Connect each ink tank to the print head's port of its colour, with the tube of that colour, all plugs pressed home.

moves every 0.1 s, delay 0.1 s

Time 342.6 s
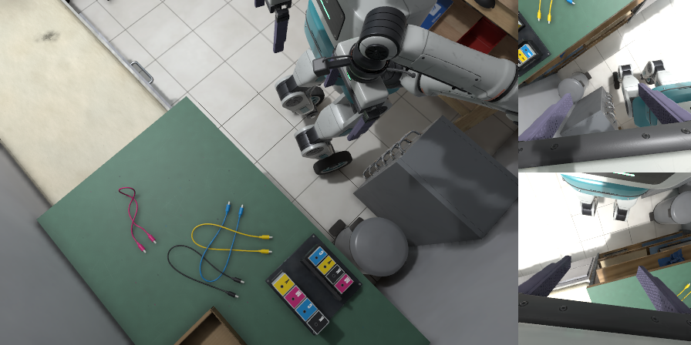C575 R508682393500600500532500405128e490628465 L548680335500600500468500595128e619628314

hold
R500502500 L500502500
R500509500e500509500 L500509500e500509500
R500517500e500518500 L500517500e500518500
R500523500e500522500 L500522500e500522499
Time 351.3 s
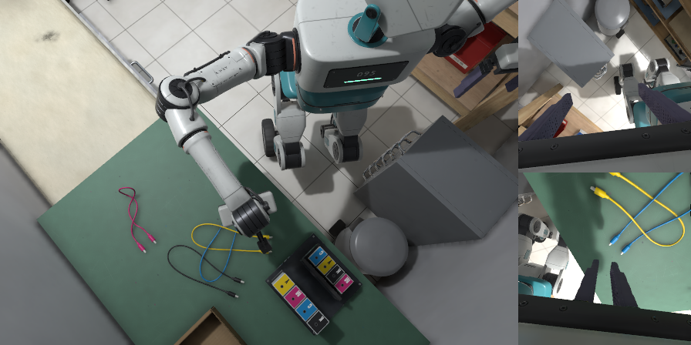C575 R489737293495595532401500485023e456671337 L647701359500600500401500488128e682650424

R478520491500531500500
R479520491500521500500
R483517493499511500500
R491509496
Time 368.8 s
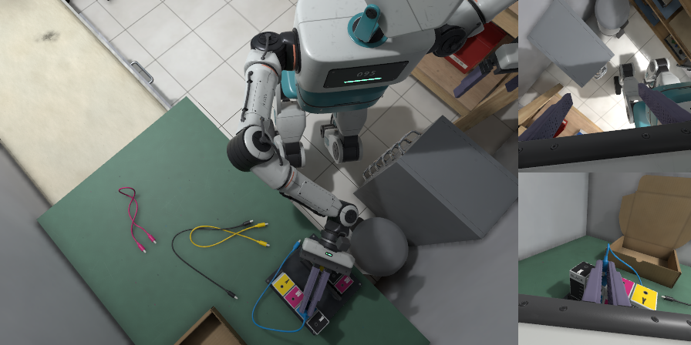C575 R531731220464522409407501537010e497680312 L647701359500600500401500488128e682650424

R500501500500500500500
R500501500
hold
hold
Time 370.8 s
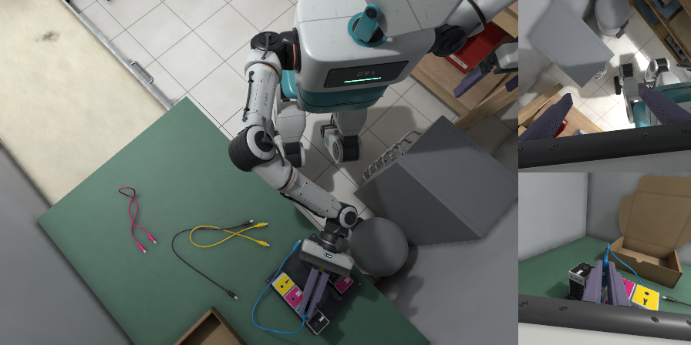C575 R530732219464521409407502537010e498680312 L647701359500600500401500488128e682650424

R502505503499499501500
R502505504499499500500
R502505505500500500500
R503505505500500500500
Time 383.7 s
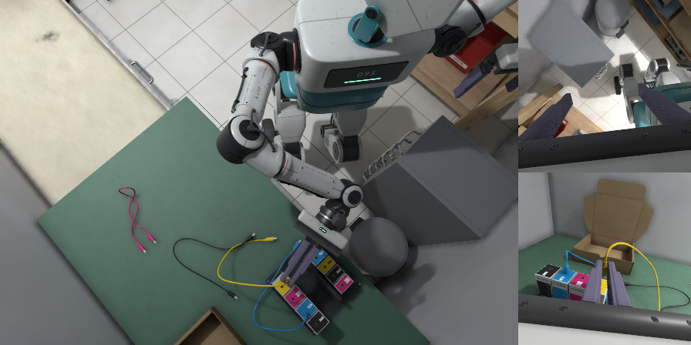C575 R517723238444523421418500558010e492674315 L647701359500600500401500488128e682650424

R497514494
R499507498
hold
hold
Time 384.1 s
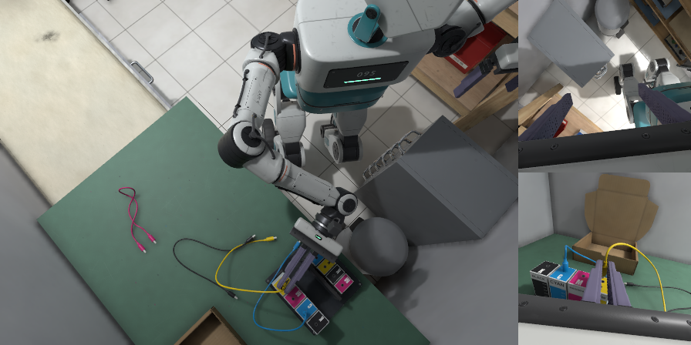C575 R516728235444523420418500557010e492678314 L647701359500600500401500488128e682650424

hold
hold
R500502501
R500504502
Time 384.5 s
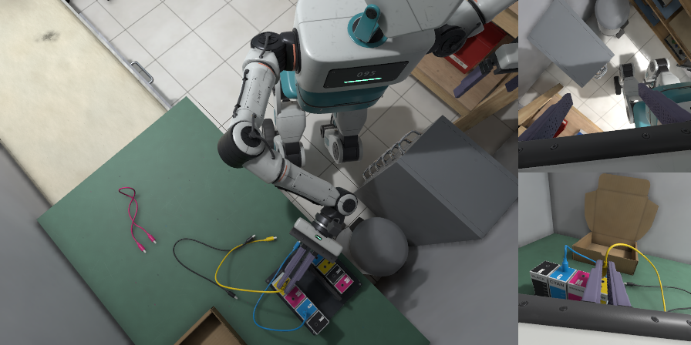C575 R516728235444523420418500557010e492678314 L647701359500600500401500488128e682650424

R500506501
R500507500
R500509500
R500510501501500499500
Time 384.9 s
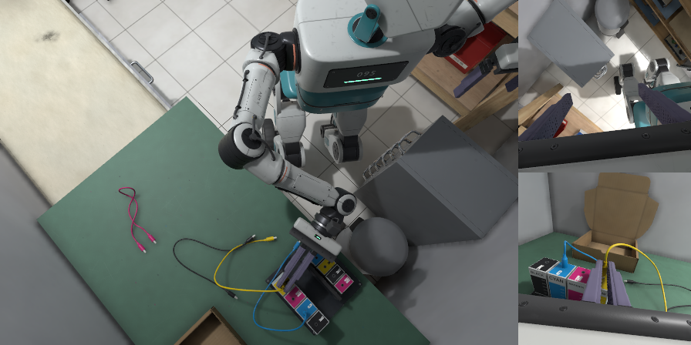C575 R516730235444523420418500558010e492679314 L647701359500600500401500488128e682650424

R500510500
R500509500503500499500
hold
hold
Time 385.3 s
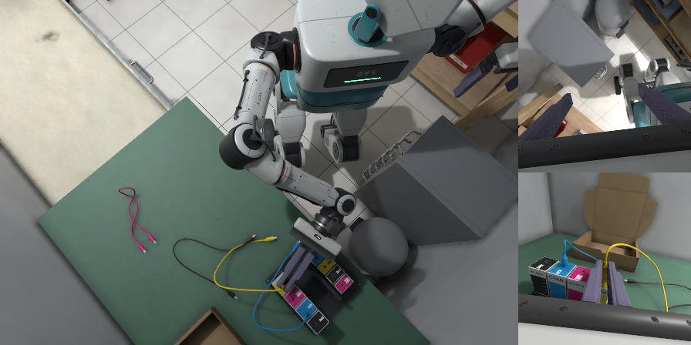C575 R516731235444522420418500558010e493680313 L647701359500600500401500488128e682650424

R500513501503500498500
R500519501504500498500
R501524501506499497500
R501528501507499497500
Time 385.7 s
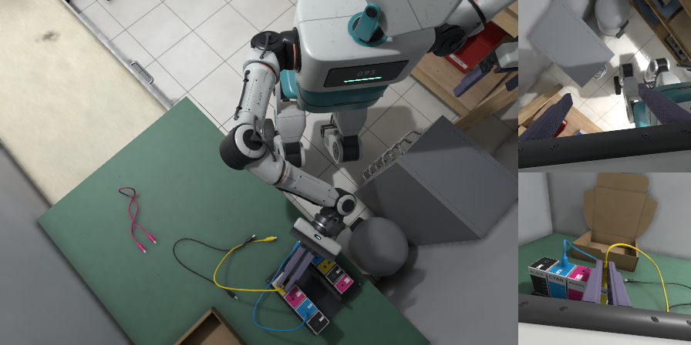C575 R516731235443522420419501558010e493680313 L647701360500600499401500488128e682650424

R501531501508499497500
R501530501508499497500
R501530501
R501528501
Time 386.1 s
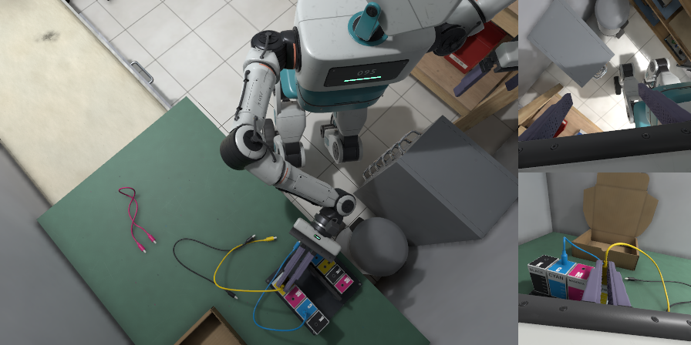C575 R516732235443522421419502558010e493682313 L647701360500600499401500488128e682650424

R501521501507499498500e500500500
R500512501505499499500e499496501
R500506500504499499500
R500502500502499500500
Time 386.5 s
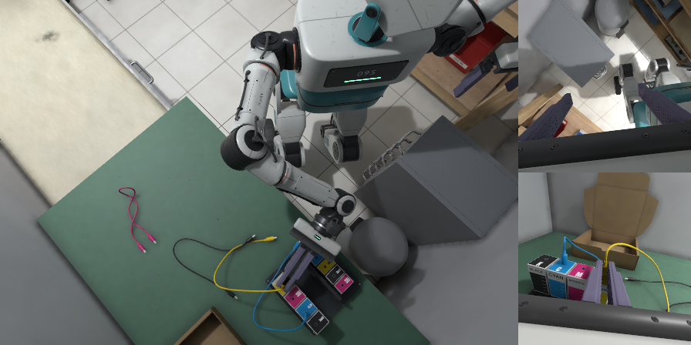C575 R516732235444523421419501558010e493680313 L647701359500600500401500488128e682650424

R500501500
hold
hold
R500501500501500500510
hold
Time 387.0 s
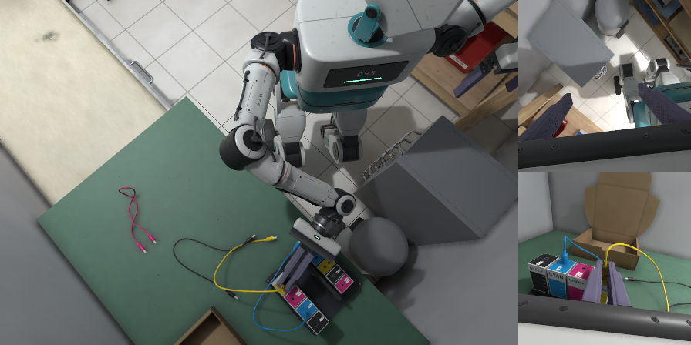C575 R516732235444523420418500557010e493680313 L647701359500600500401500488128e682650424

hold
hold
hold
hold
R503498505
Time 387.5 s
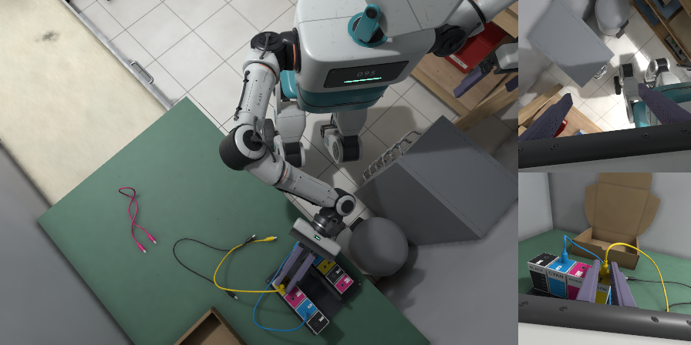C575 R516733235444524421418499557020e493680313 L647701359500600500401500488128e682650424

R509495514
R509488522501500499500
R503478529503501497500
R486477528508504493500
